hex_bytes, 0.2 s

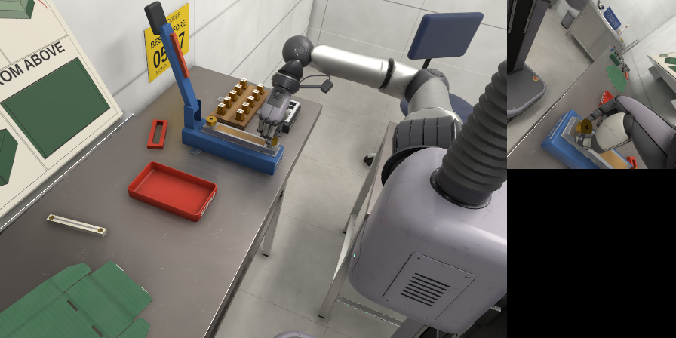R 102 562 692, 0 100 0, -49 0 -87, 13, tips 13 21 105, 13 57 106, 6 37 62, -8 34 55. Base. Camera 645, 7 69 72, 99 -10 0

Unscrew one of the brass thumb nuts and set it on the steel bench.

8018037F28017FF65CFFF80D8A97DC8177667DE8008007D88008007D8800800800
